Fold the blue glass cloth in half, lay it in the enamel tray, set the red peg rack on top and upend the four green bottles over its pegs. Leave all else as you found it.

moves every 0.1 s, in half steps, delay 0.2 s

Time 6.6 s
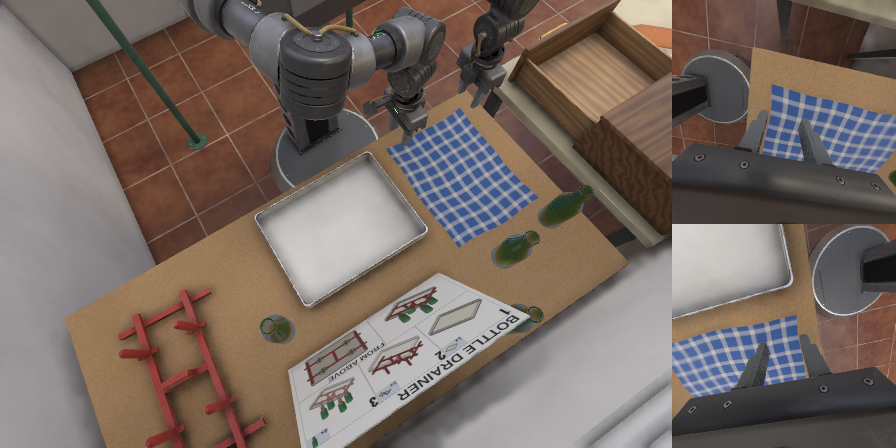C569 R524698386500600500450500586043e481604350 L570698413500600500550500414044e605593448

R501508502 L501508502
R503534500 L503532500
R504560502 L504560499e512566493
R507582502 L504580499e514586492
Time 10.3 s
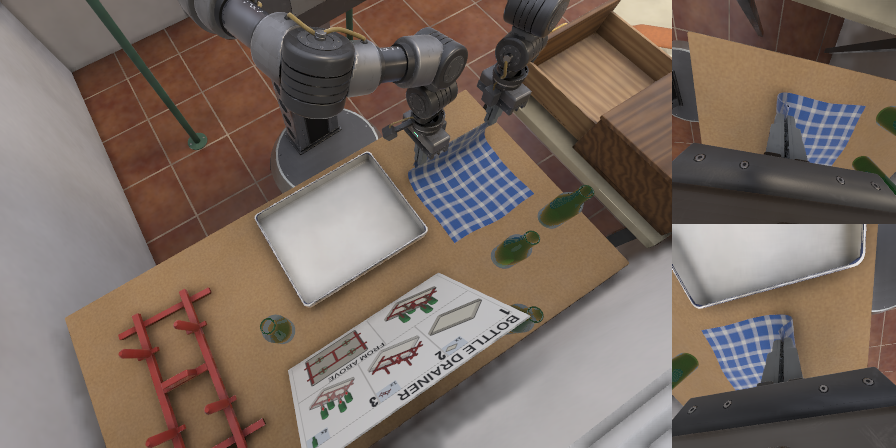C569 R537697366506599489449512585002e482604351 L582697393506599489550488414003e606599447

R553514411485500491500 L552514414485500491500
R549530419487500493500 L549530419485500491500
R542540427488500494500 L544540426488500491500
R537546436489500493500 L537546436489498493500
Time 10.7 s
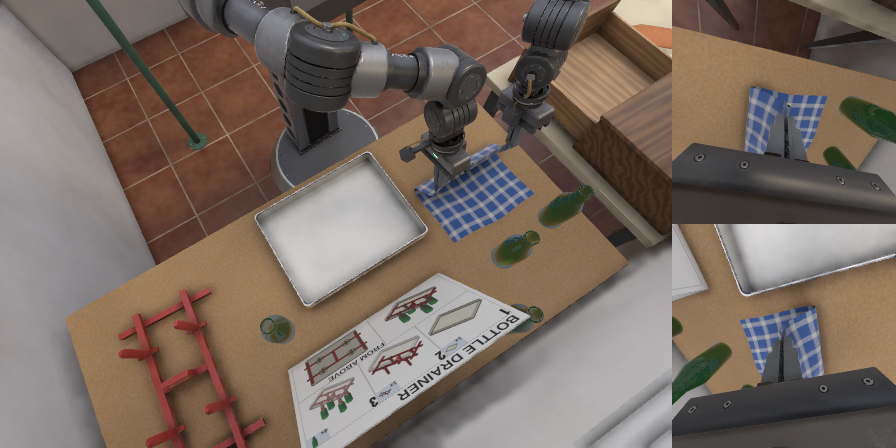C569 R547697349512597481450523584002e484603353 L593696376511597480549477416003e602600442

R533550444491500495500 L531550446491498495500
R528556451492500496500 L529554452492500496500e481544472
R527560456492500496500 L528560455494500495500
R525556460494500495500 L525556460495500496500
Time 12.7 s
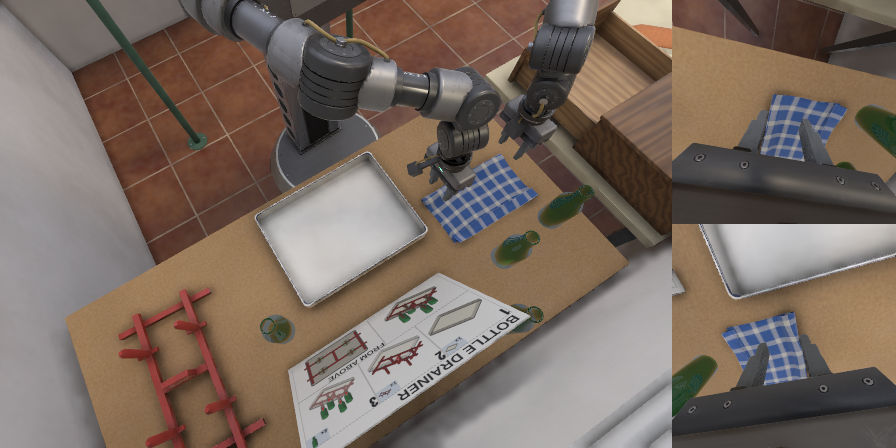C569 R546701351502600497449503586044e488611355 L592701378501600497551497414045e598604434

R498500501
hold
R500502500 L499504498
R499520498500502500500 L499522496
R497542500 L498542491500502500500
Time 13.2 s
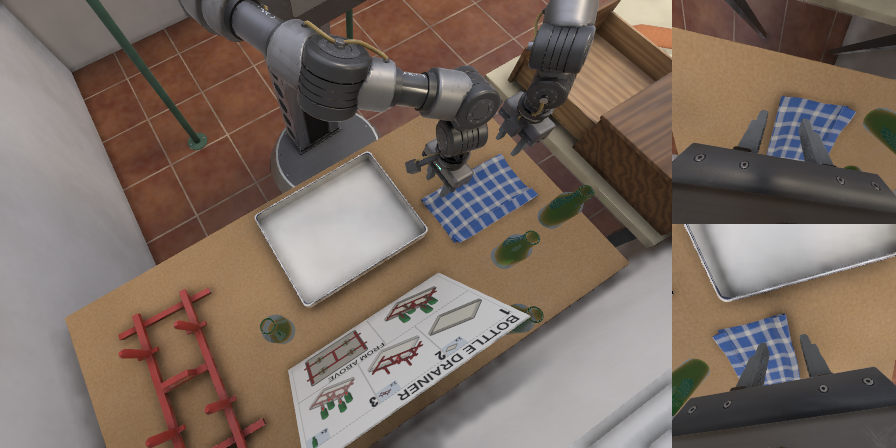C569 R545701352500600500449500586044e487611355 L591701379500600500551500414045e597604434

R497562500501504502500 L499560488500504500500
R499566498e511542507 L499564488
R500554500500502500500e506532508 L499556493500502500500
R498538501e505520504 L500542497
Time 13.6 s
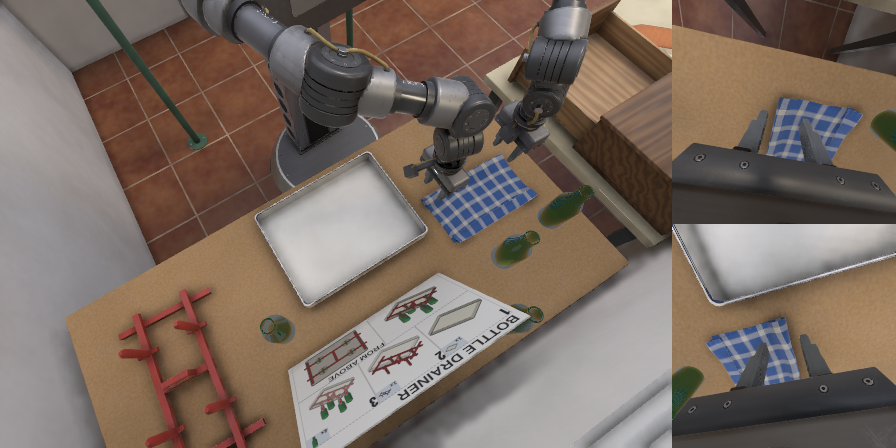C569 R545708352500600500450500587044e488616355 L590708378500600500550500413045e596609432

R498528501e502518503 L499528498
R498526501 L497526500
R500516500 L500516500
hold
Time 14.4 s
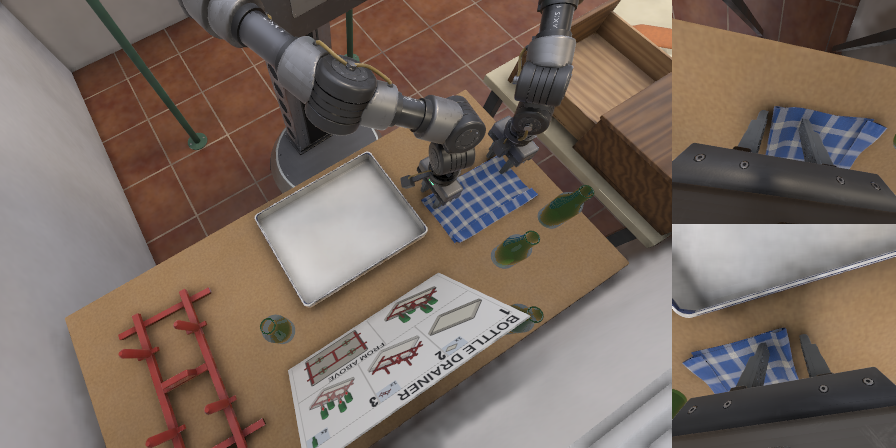C569 R545719352500600500451500587044e490623356 L590719377500600500549500413045e594618429

hold
R498502501 L498502501
hold
R500502500500500500485 L498502501500500500490
L498502501500500500490
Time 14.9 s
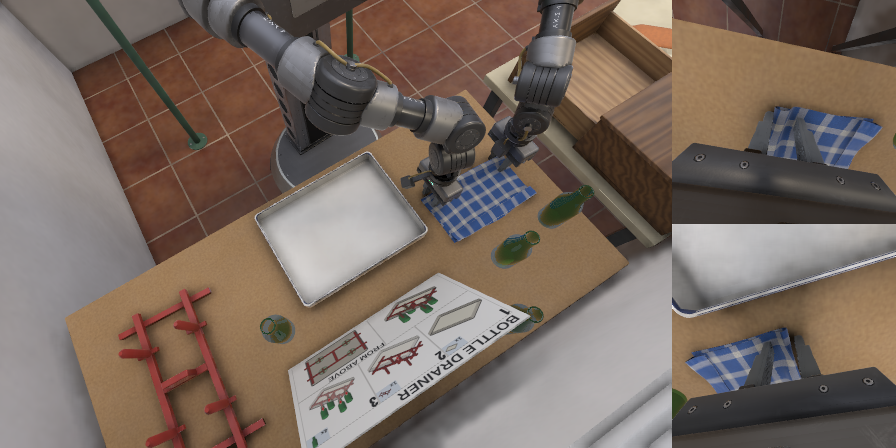C569 R545719352500600500451500587030e490623357 L590719376500600500549500413030e594618429

R500502500500500500492 L500502500500500500490
R498502501501500502492 L500502500501500502490
L500502500501500502491
L502502499500500500494
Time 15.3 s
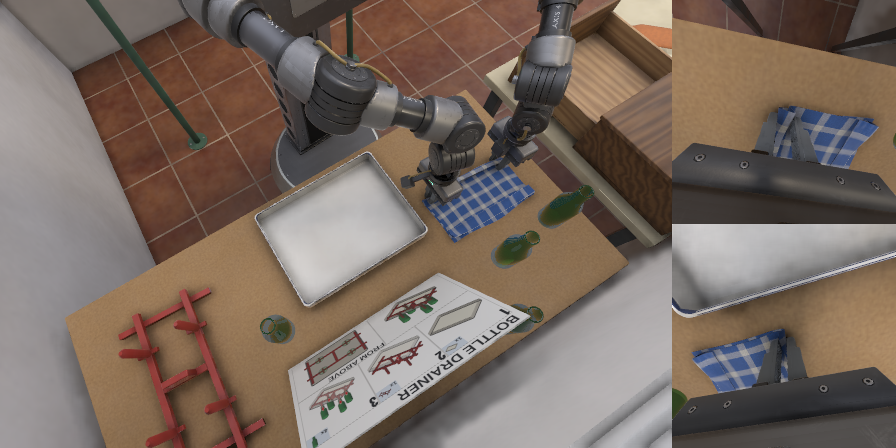C569 R545719352500600500451500587008e490623356 L590719376500600500549499413018e594618429

R502502499500502500495 L502502499500500500494
L502502499500500500495
L502502499500500500495
L502502499500500500495
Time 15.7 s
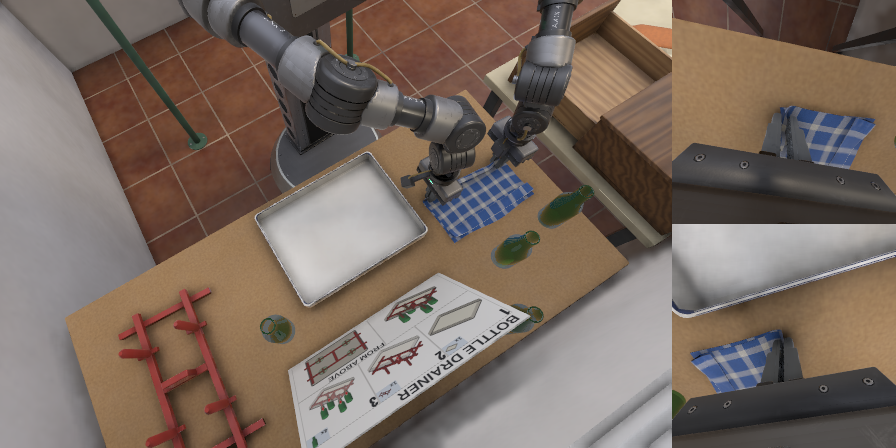C569 R545719352499600500451499587003e490623357 L590719377500600500549500413009e594618429

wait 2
R502478496499498498500 L503478498
R502450493 L504450495499498498500
R504414489499498498500 L504412495
R504390492499498498500 L502390496499498498500e503422513
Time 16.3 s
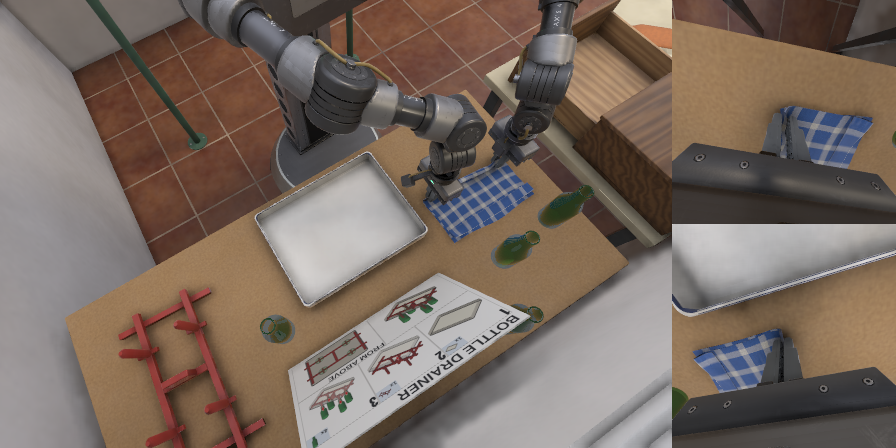C569 R545717352500600500451500587003e490622356 L590717376500600500549500413009e594617429

R505376491499496498500 L503376498499496498500e499414516
R504376492 L503376498499496498500e494416515
R503378490497496500500e491408515 L500376497499496498500e492418519
R499380493496494498500e487404515 L494380502498494497500
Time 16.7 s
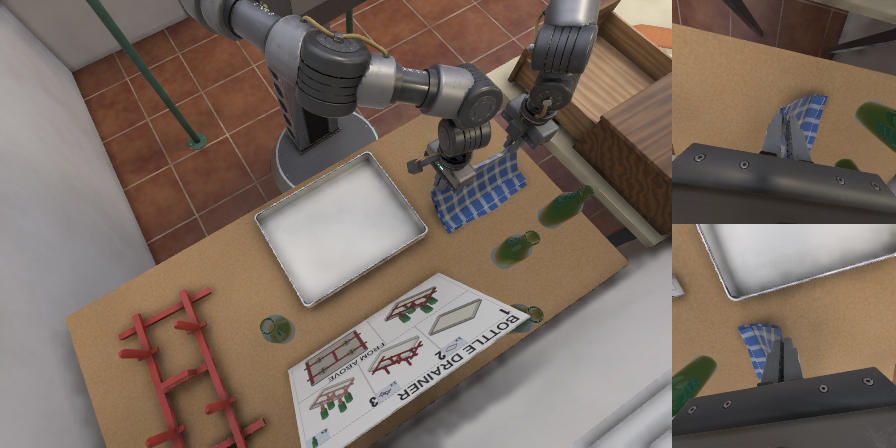C569 R546696350501600499449501586003e487609355 L591695375501600498551498414009e595603432

R485394504494488495500e466408501 L473392524494488495500
R466416519491482492500 L448412548491482492500
R450446531487474490500 L426444568487476490500
R444474538486472488500 L413472577486472488500e505450542
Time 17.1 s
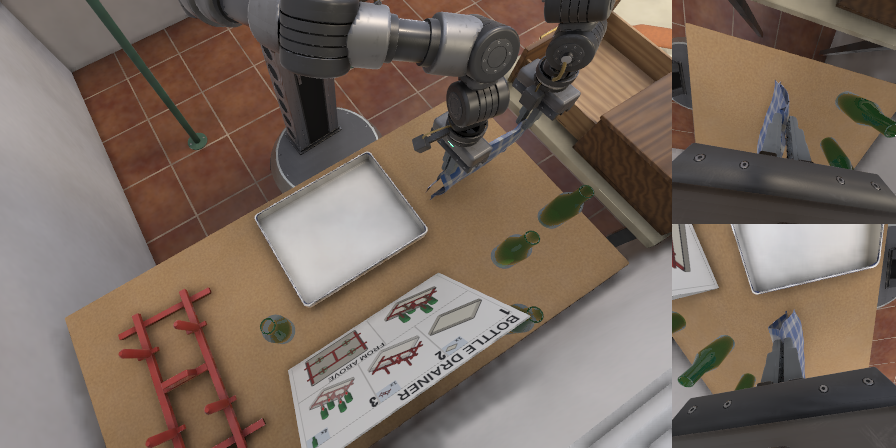C569 R545673350504600496445506583003e483591356 L588673378504600495556494417009e595587438

R443492541485472487500 L408494581486470488500e490454523
R443498541486472488500 L408500581486472488500e477458503
R453496537488476491500 L423504567488478491500e474474490
R466498529492482493500 L445502550492484493500e474482482
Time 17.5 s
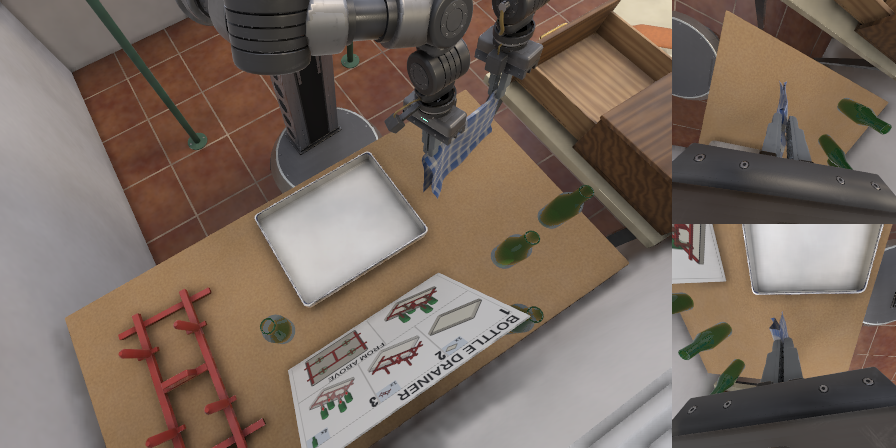C569 R534668357514598487431519570003e470582350 L571667393514598487569481430009e596577446

R484500515 L470504526496490498500e482492486
hold
R502502499498500501500
hold
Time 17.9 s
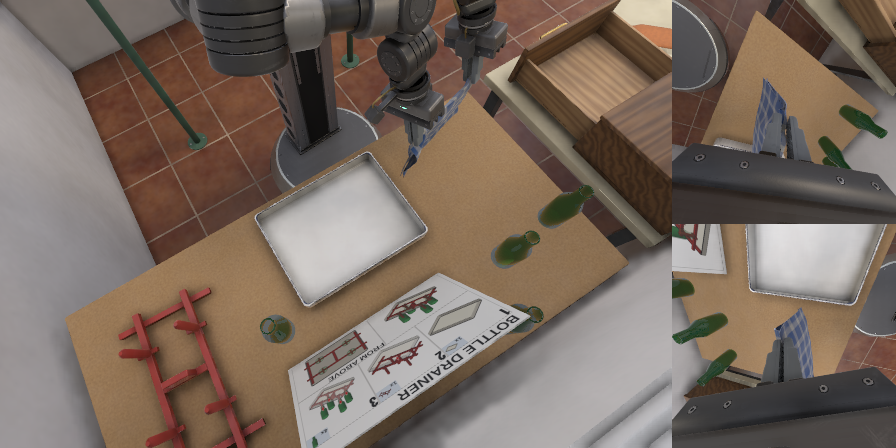C569 R528668362520597484425526561003e463579347 L561667401520596483575474439009e592573444

hold
B500500498
B500500491
L500500500 B500500481
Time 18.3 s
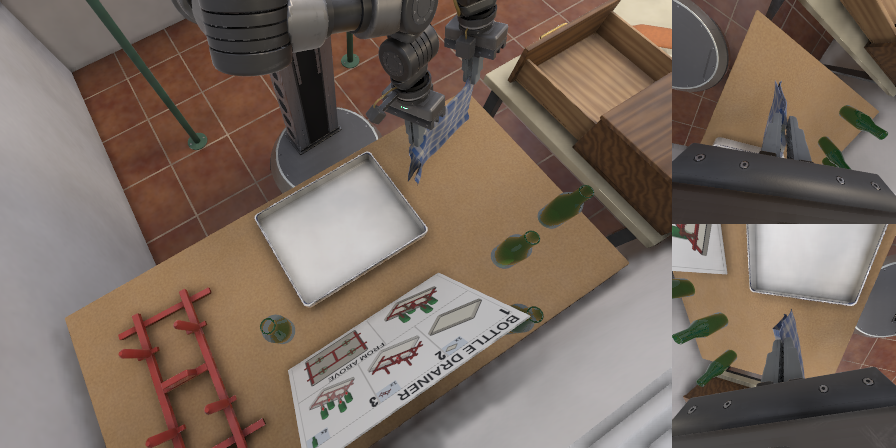C569 R528668362519597483425526561003e464579348 L562668401519597483575474439009e592573444

R496500498 B500500470
L497500500502500499500 B500500459
L496500498 B500500449
B500500442
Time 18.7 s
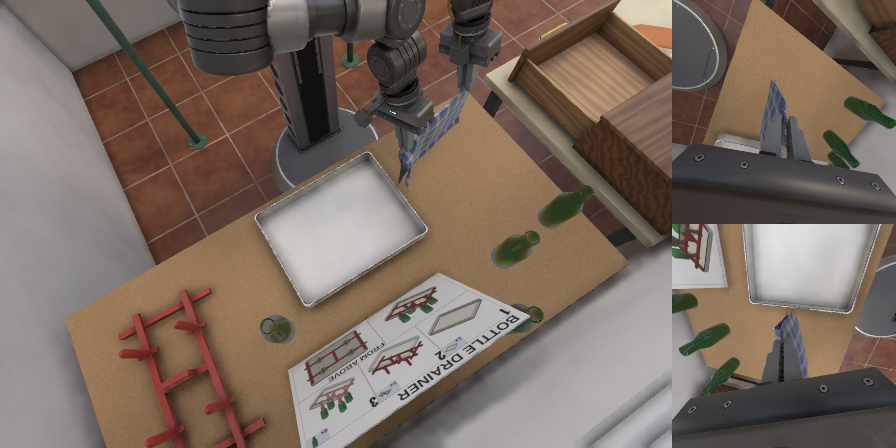C569 R521668358518597482429526566003e458579348 L557668395518597482571474434009e590573438

B500500435
R497500500 B500500429
B500500424
L497498500 B500500421
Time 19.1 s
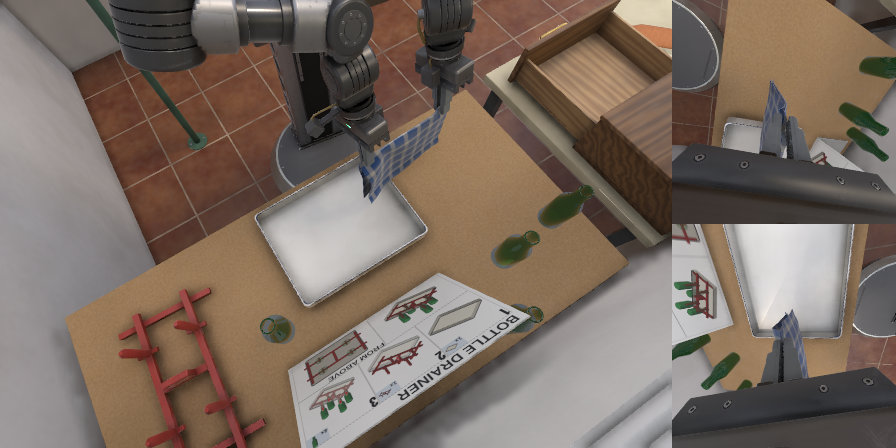C569 R499668350515597479442526577003e436579351 L541668380515597479558474422009e582573417

B500500418
B500500419
R500498500500502500500 B500500420
B500500422
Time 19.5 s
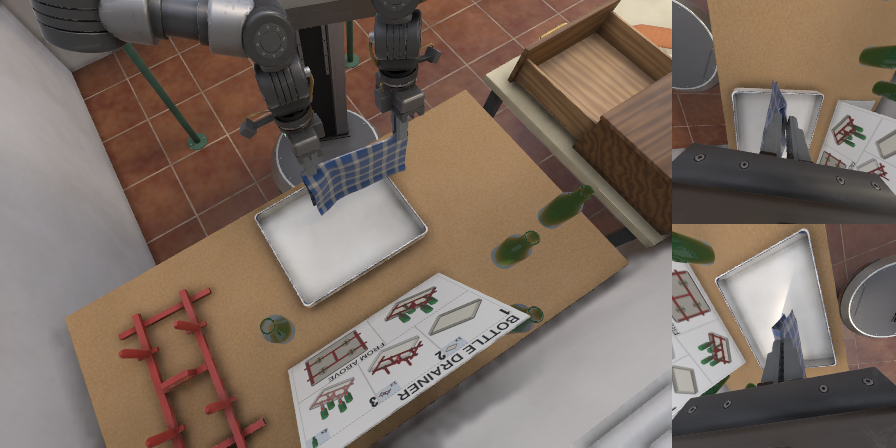C569 R472668346510597477459526588003e408579361 L520668366510597477541474412009e565573392

R501498502 B500500426
B500500432
B500500439
L503500500 B500500446
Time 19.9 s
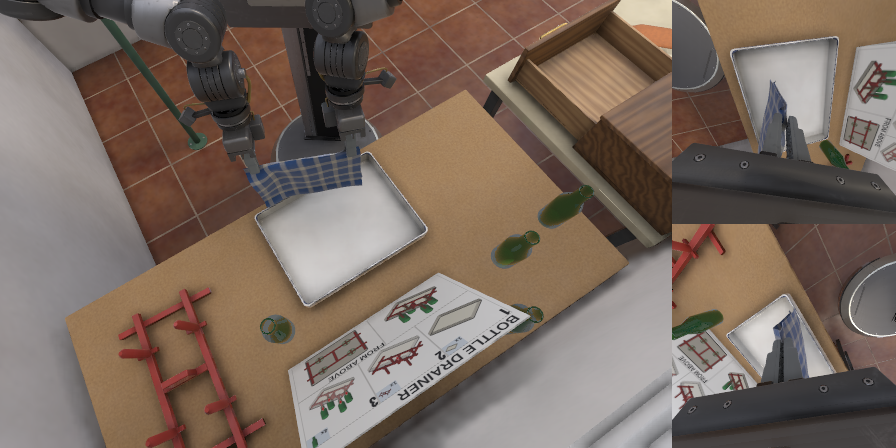C569 R439668348504597475484526595003e384579377 L490668356504597475517474405008e544573371

R503500500 B500500455
L503500500 B500500466
B500500475
L506500501 B500500486
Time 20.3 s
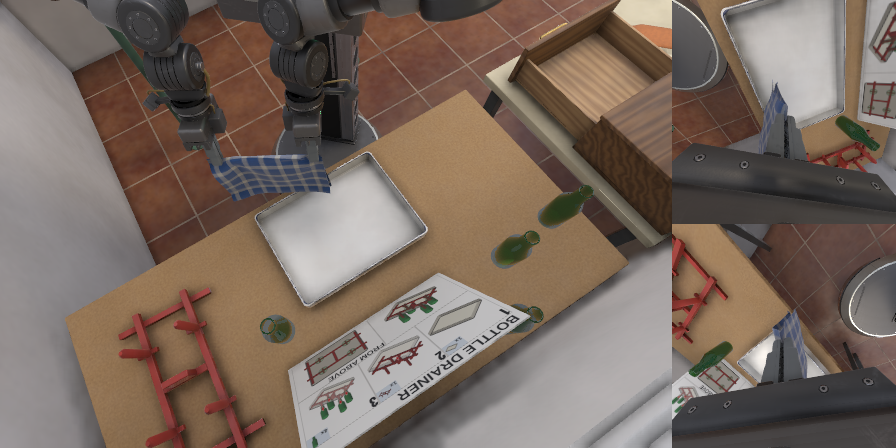C569 R421668353500597474498526597003e369579391 L472668354501597474503474403003e526573360

R504500499500498500500 B503500495
B512500500
B526500501
B540500501
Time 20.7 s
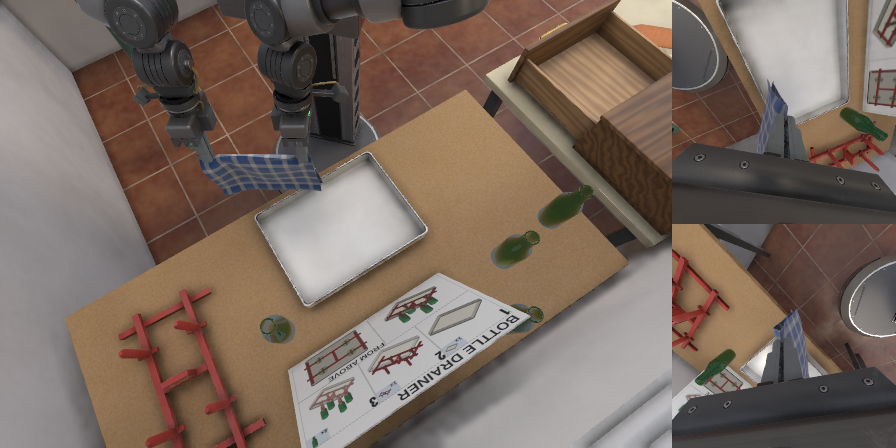C569 R417668354499597474501526597003e365579396 L468668353499597474499474403003e520573357

B552500501
B559500500
B562500500
B561500500
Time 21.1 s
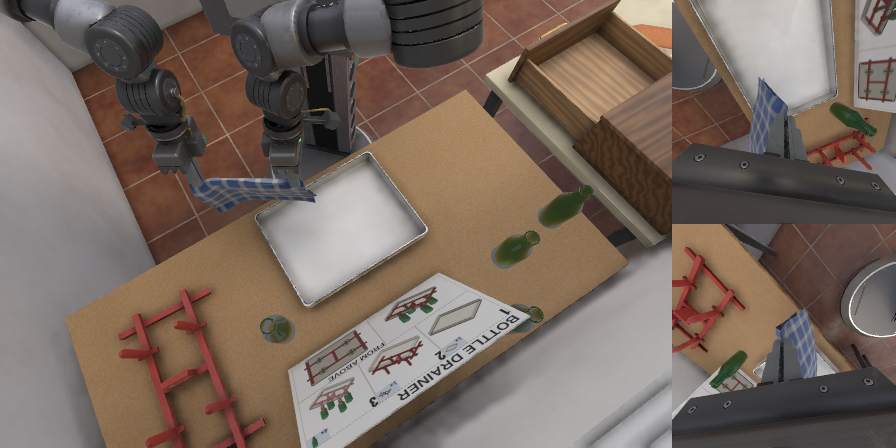C569 R412668337499597474500526597003e361579381 L464668336499597474499474403003e517573342

R500498503 B556500500
B548500500
B536500500
B522500500
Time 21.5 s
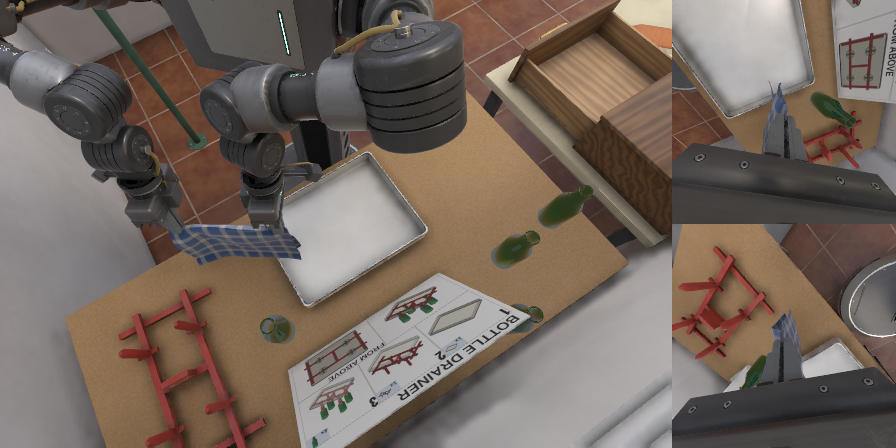C569 R405668312500597475501525597003e354579356 L457668311499597475499475403003e510573318

B509500502
B501500509
B498500522
R503498500 B499500536
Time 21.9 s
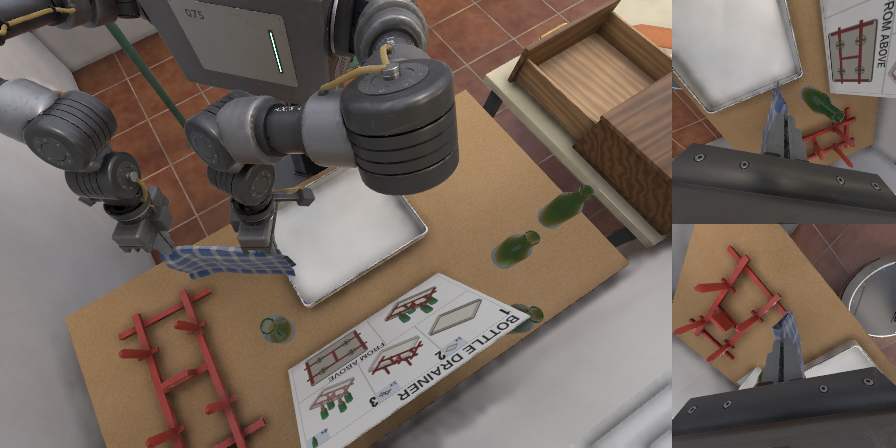C569 R403668304500597475500525597003e351579346 L455668303500597475499475403003e507573307

L505502496 B500500549
B501500560
R504500499 L504500499 B500500568
B500500574
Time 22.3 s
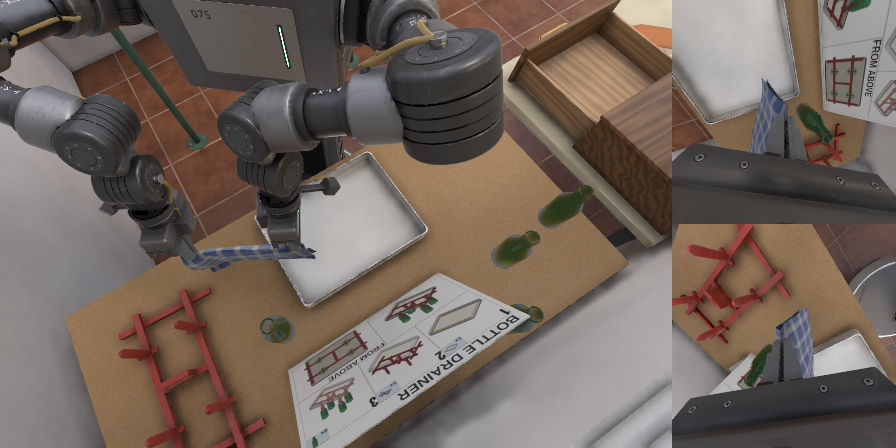C569 R417668300503597475489526596003e359579337 L469668305503597475511474404003e518573313

B500500576
L501498502500498500500 B500500576
L500500500 B500500574
B500500567
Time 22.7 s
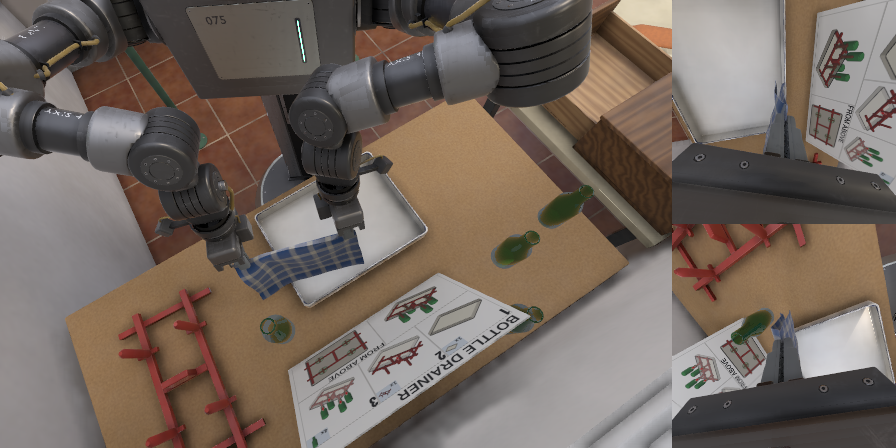C569 R446668296508597476469526591003e380579320 L495668312508597476531474409003e540573330

B500500561
B500500550
B500500537
R496500498 L496500498 B500500524
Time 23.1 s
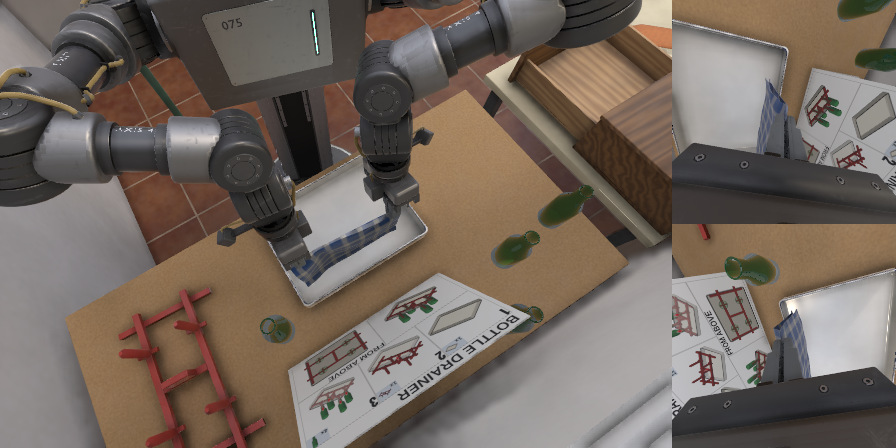C569 R471668297512597478452526584003e403579308 L516668323513597478549474417003e557573350

R494500499
R494500499 L495500496
hold
hold
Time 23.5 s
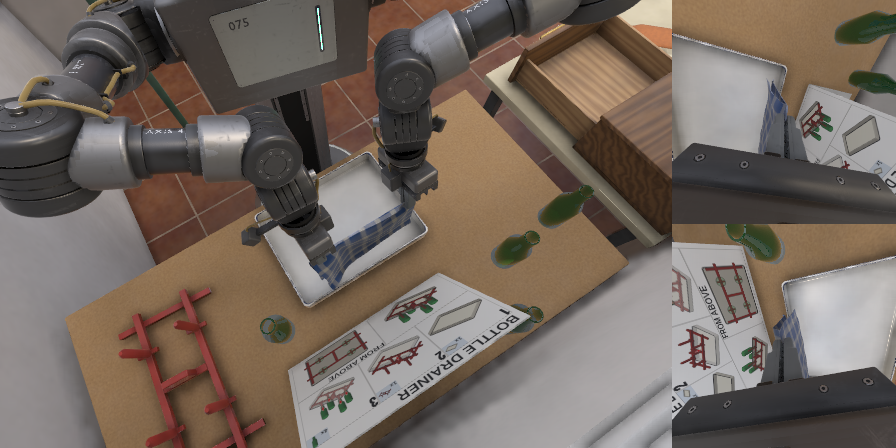C569 R478668299514597478447526581003e412579304 L522668327514597479554474420003e563573358

hold
hold
hold
hold
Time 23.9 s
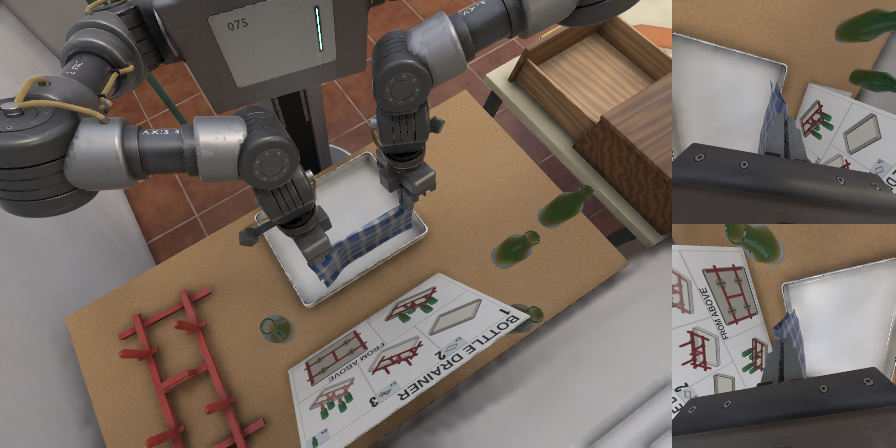C569 R477668299514597478447526581003e412579304 L521668326514597479554474419003e562573358

hold
hold
hold
hold
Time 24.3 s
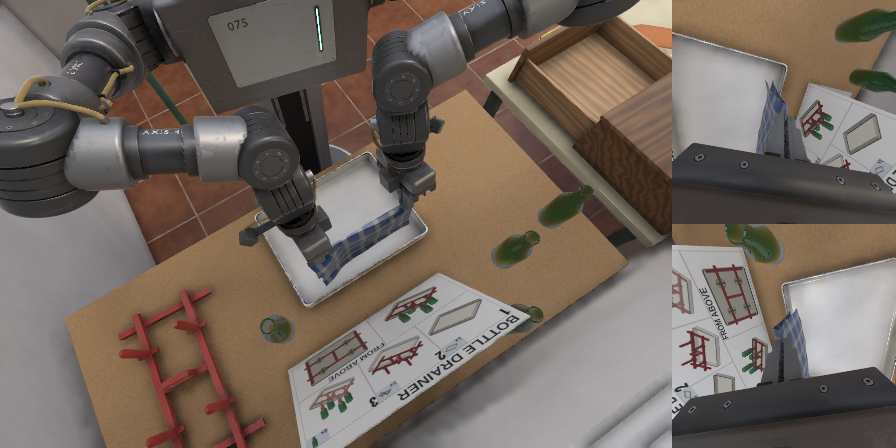C569 R477668299514597478447526581003e412579304 L521668326514597479553474419003e562573358

hold
hold
hold
hold
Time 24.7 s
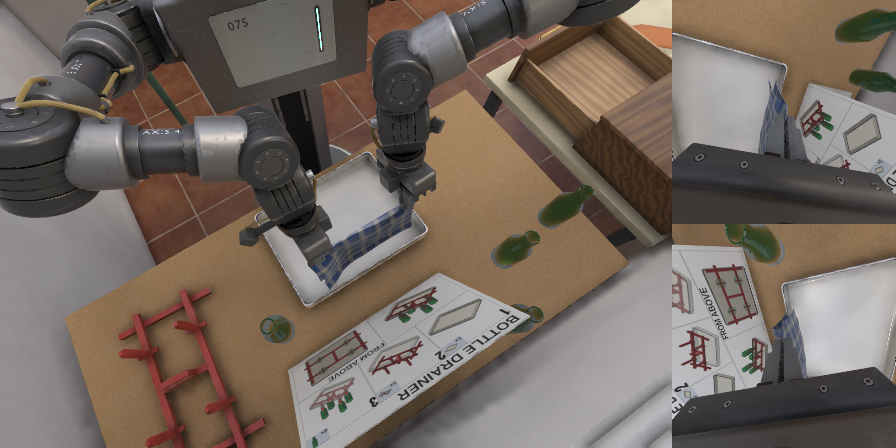C569 R477668299514597478447526581003e412579304 L521668326514597479553474419003e562573358

hold
hold
hold
hold
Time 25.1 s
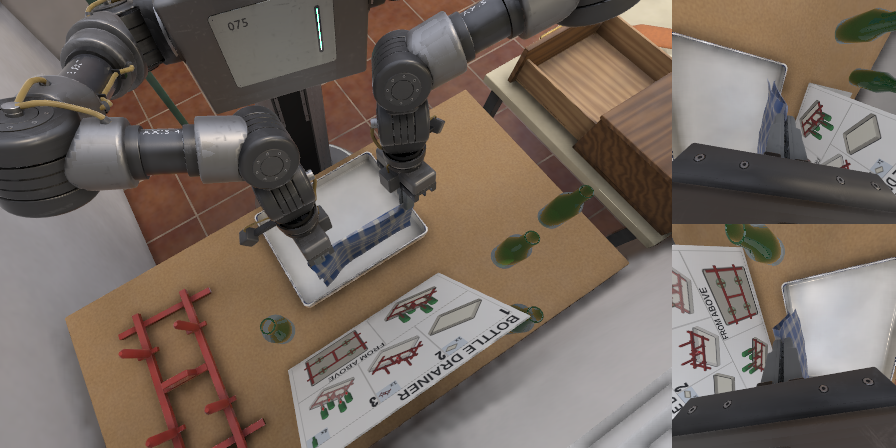C569 R477668299514597478447526581003e412579304 L521668326514597479554474419003e562573358

hold
R498522497 L499522498
R496546495 L496548495
R491566502502500503500 L491568502502500503500
R487570513506500505500 L484570512506500505500
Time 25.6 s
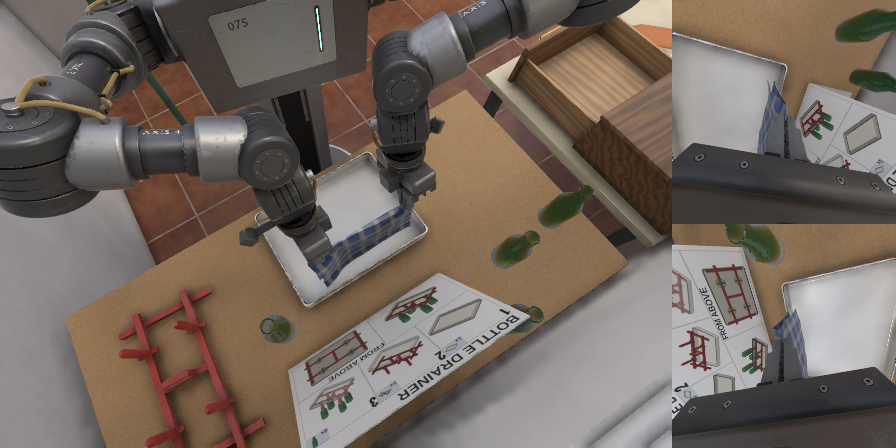C569 R477669299514597478447526581003e412580304 L521669326514597478554474420003e562574357

R479566532513500507500 L477564533512500509500
R472558545516500511500 L472558545516500511500
R468554550517500509500 L469554552519500511500
R468554550519498511500e505532491 L469554552519500511500e495542484
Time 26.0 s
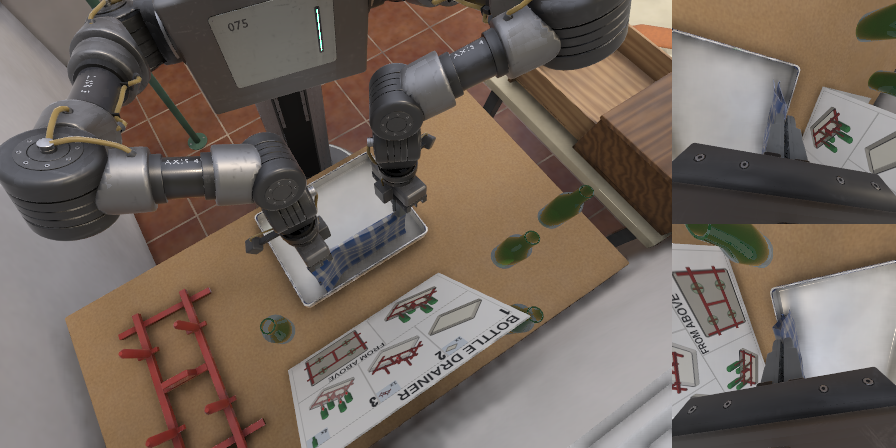C569 R475682301511598483446520582003e413589301 L518682328511598483554480419003e562584351

R470554549519500511500 L470554549519500511500
R470554549519500511500 L470552549517500512500
R470552549519500511500 L471552550517500512500
R468552550519500511500 L469552552519500511500
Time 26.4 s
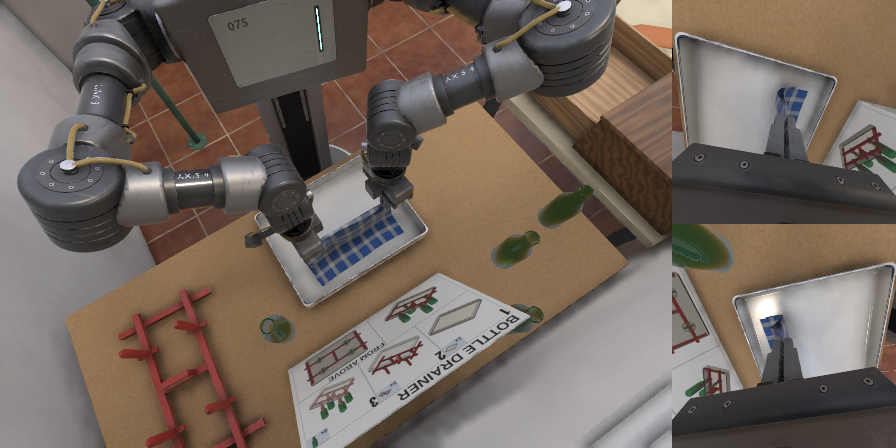C569 R469693311503600495445506583003e414596299 L512693338504600495555494417003e562593348

R470554549517500512500 L468554550519500511500
R470554549517500512500 L468552547519500511500
R470552549519500511500 L470552549517500512500
R471550550519500511500 L471550550517500512500
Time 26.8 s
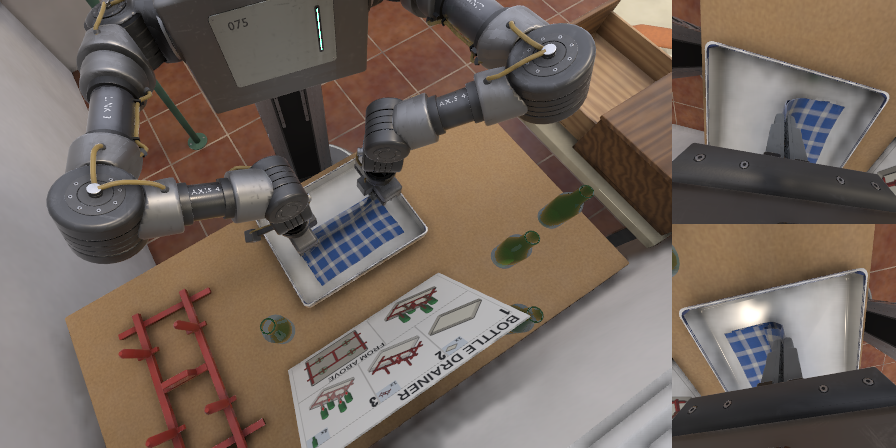C569 R462704320496600507445492583002e415605297 L506704348496600507555508417003e562605345

R473546544516500511500 L473544544516498511500
R479536534512500509528e508532501 L479536534513500507527
R486520524508500504500e503514500 L486520524508500504500
R491508515 L491508517
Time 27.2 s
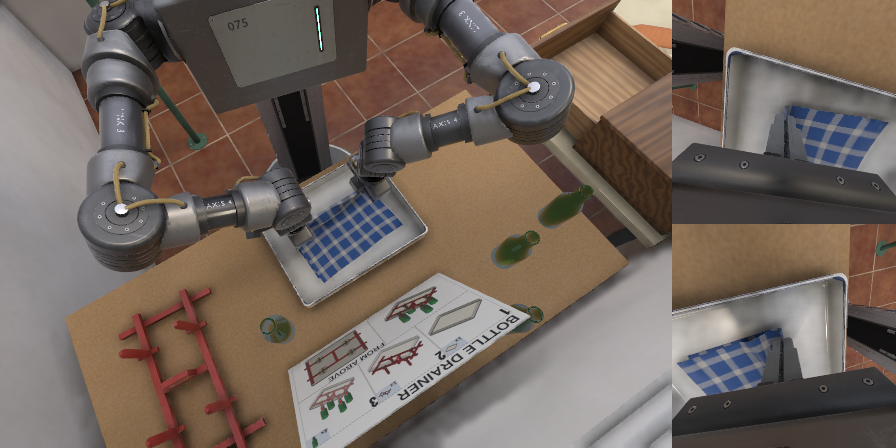C569 R457713329489598518446479582002e416616296 L501713357489598518554521419003e562617344

R495500506
hold
hold
hold
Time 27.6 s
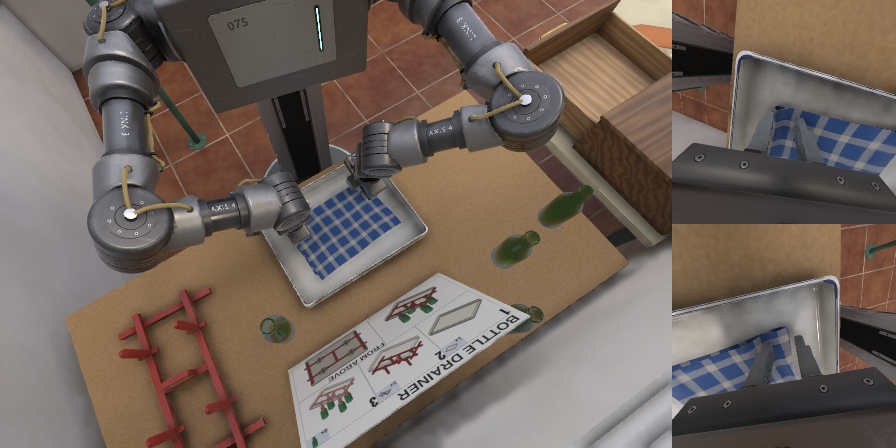C569 R454717333487597522447474581030e416618296 L498717361487597522554526420030e561621344

hold
hold
R500472500 L500474500500502500500
R498444497497500500515 L500446500500506500530e497446500
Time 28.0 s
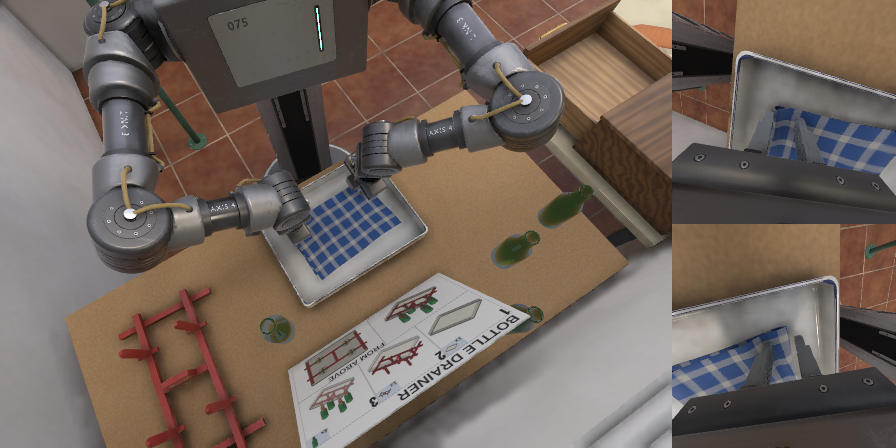C569 R455717333487597522447474581030e416617296 L498717361487597522554526420030e561621344

R488414479493502498500 L503412498499514498500e491412502
R474402457492502496500 L509396495499522496500e488394507
R457414422494502495500 L521402484497536492500e485396509
R442444399494502495500 L532424475494550489500
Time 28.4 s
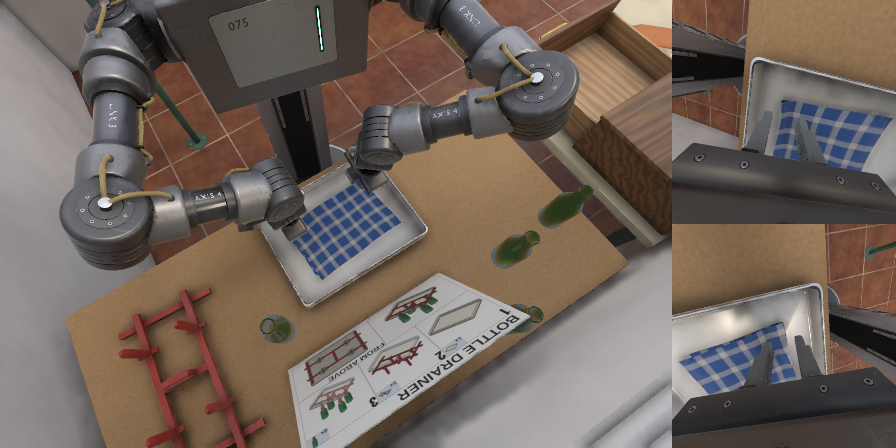C569 R453704331488597519447477582037e414610296 L499704361489597522549525416041e561612344

R434462382495504496500 L537438466494558489500
R433470380493504498500 L539444465494558489500
R431470379492502496500 L540446464493558491500
R432472383492502496500e431476513 L539446465490558490500
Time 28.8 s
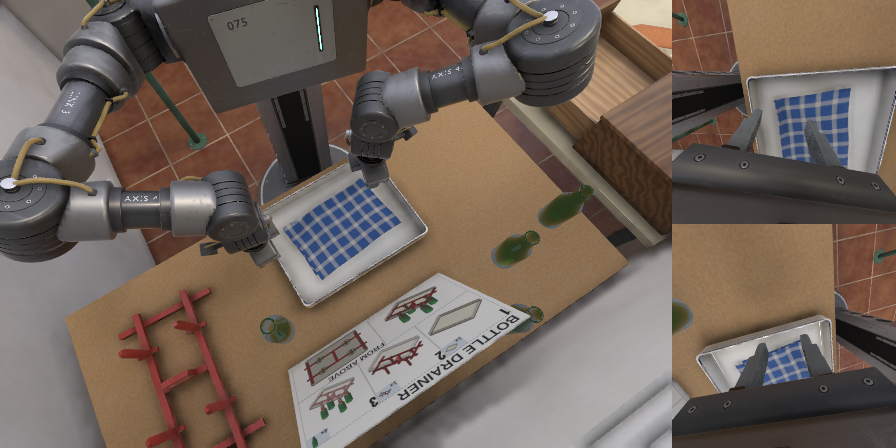C569 R442693311491598516448482584045e396598296 L505689356502598520520519404060e558593346

R431474381492502496500e440478514 L536446462490558490500
R431478381490502497500e451484512 L534446459491558492500
R427480380490502497500e459492509 L536448455491558492500e492438529
R428482381490504497500e471494508 L536448455489558493500e489428539
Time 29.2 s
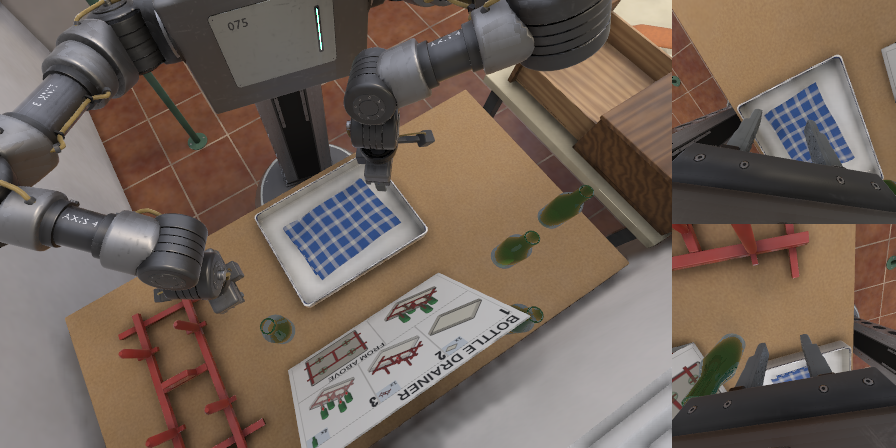C569 R428687287495599511449488585045e381593298 L512678349515598510481513403060e555581349

R427484380492504496500e481498505 L534448453488560494500e497432542
R425486381491502495500e493504501 L532448453488560494500
R427488382490502497500e505510496 L532448453489558496500
R434494392490502497500e514518492 L530450451489558496500
